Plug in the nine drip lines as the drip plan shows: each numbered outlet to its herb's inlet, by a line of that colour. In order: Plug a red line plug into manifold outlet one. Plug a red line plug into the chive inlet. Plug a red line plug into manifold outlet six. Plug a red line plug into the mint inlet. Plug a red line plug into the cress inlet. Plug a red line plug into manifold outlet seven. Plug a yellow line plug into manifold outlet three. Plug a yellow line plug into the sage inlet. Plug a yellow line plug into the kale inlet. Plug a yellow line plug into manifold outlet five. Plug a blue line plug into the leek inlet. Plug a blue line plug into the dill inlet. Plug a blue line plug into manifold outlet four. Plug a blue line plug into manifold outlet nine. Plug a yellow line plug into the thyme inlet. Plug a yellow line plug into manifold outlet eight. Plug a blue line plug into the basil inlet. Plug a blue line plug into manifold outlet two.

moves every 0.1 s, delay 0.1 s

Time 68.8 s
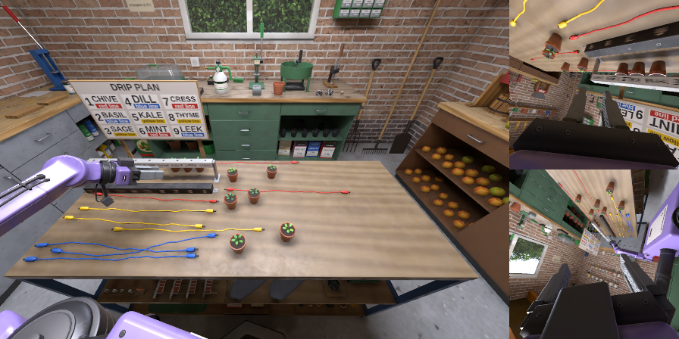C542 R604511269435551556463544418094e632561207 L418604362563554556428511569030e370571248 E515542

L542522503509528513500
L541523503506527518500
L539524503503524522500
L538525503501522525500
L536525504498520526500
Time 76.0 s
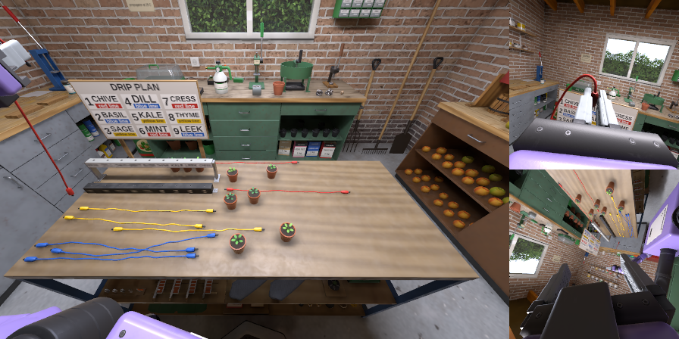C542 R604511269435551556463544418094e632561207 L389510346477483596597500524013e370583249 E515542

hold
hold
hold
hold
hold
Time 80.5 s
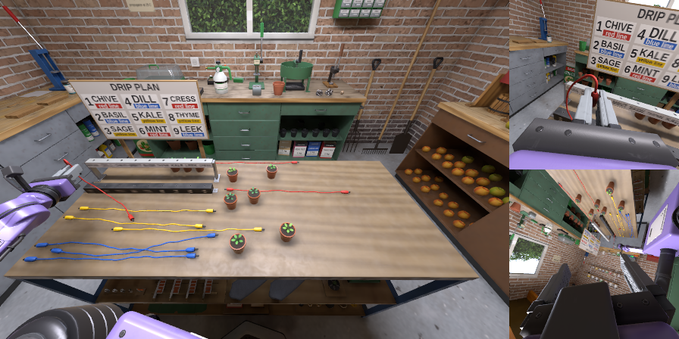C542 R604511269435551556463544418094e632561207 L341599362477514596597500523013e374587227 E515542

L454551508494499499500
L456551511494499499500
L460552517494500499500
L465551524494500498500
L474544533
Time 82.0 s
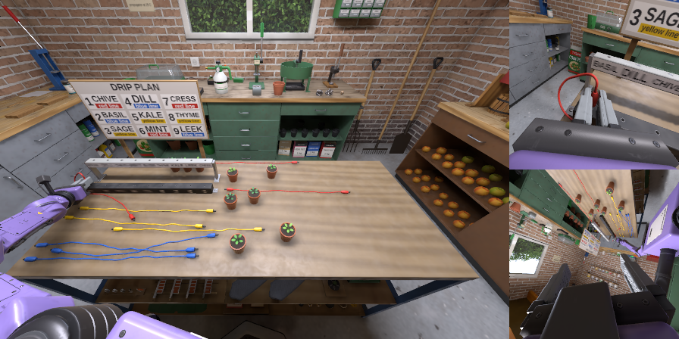C542 R604511269435551556463544418094e632561207 L316633382477526594597500524013e373581269 E515542

hold
L500501500
L500503500
L500506500
L501508500
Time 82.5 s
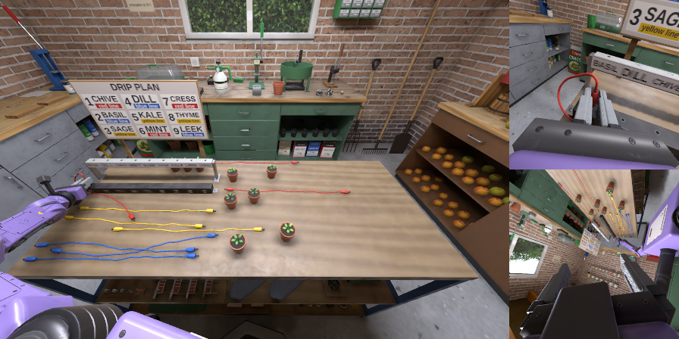C542 R604511269435551556463544418094e632561207 L316633382477526594597500524013e373581270 E515542

L501508501
L500507500
L500506499499500500500
hold
hold
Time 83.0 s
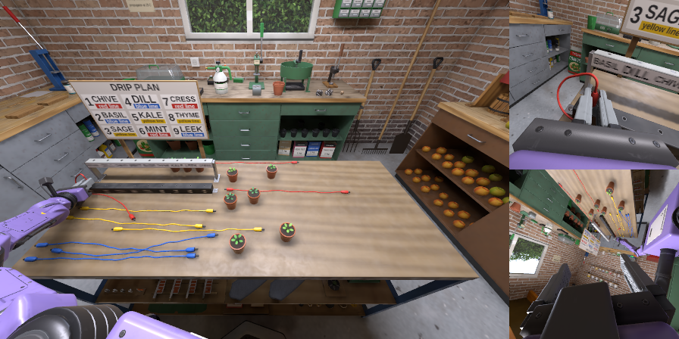C542 R604511269435551556463544418094e632561207 L316635382477525594597500524013e373581273 E515542

hold
hold
L500509500498500500500
L500513500497500499500
L500515500
L500516500496500499500
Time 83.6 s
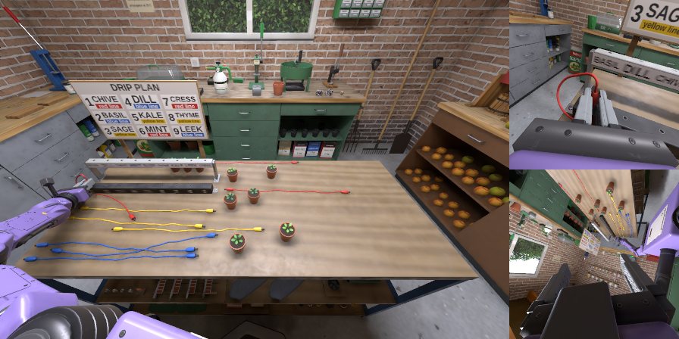C542 R604512269435551556463544418094e631561207 L316636383477525594597500524013e373581274 E515542

L500516500
L500512500
L500505500498501500500
L500500500499501500500
L500499500
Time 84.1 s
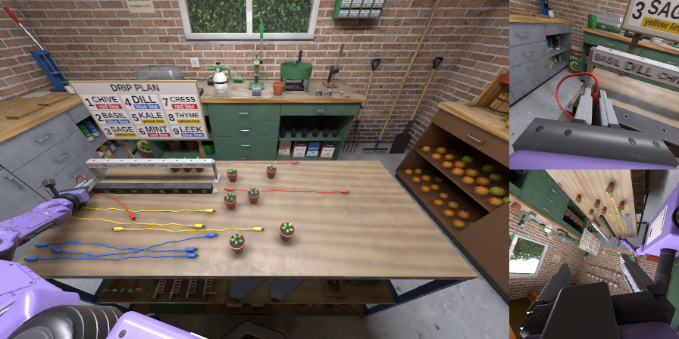C542 R604512269435550556463544418094e631561207 L315637383477525594597500524013e374581276 E515542

L500498500
hold
hold
hold
L500498500501500500516
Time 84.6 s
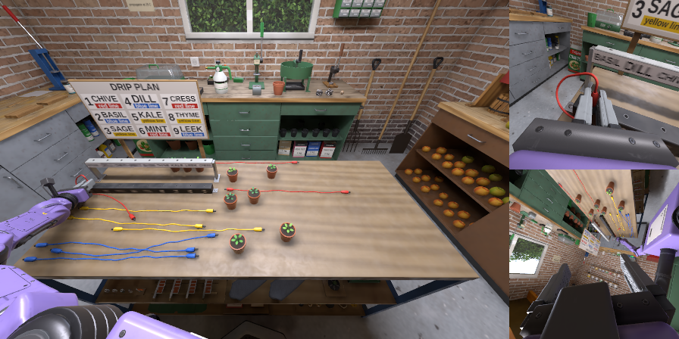C542 R604511269435551556463544418094e632561207 L316637382477526594597500523013e374581273 E515542

hold
hold
hold
L501501498
L503500488499499500500
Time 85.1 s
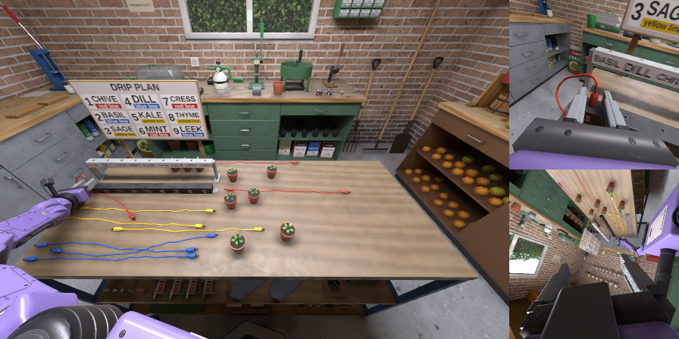C542 R604511269435551556463544418094e632561207 L316636382477526594597500523029e374581274 E515542

L506496475499498499500
L508486461498494497500
L510474453498490495500
L511464455496483492500
L515461463494478489500e512544438
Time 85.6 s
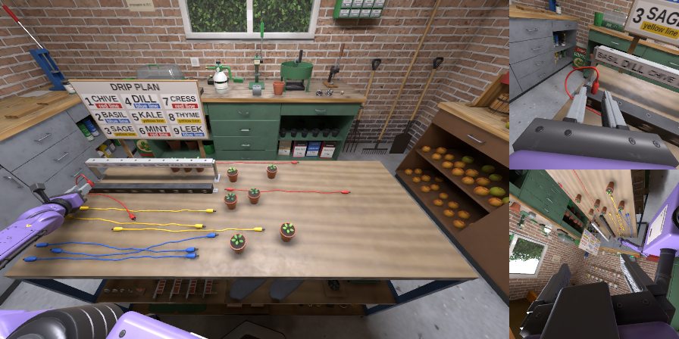C542 R604511269435551556463544418094e632561207 L319632370471529591595497531029e371584254 E515542

L520468475493475485500
L523477483492473483500
L526486488492473481500
L529491489492474479500
L533497489492476477500
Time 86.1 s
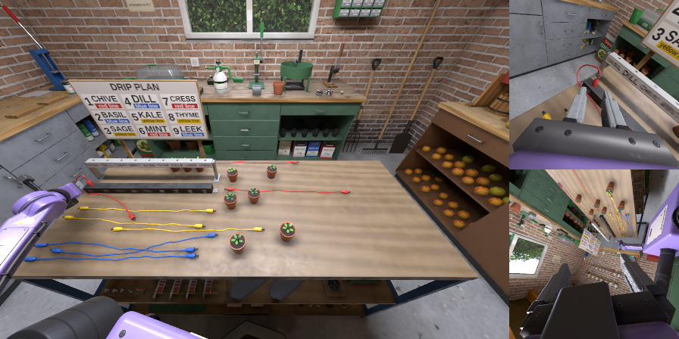C542 R604511269435551556463544418094e632561207 L327621360450547573575482563029e375599238 E515542

L536500489491479475500e497497518
L539504489489484472500
L541505490487488471500
L543506490484493470500
L544505490482498471500
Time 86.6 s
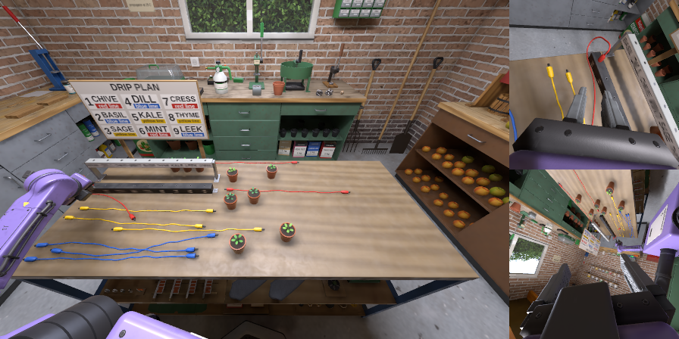C542 R604511269435551556463544418094e632561207 L342622356457574552548470583029e374598244 E515542

L545505490480503472500
L545504490479507473500
L546504489477511475500
L545504488476513477500
L543506488475514479500
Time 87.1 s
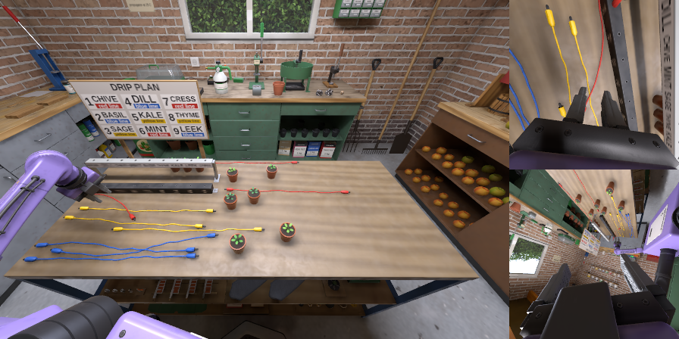C542 R604511269435551556463544418094e632561207 L361624351491596528543478587029e371591253 E515542

L540510488474514481500
L532521489475514484500
L523530491477513486500
L513532493482510490500
L506527496488507493500
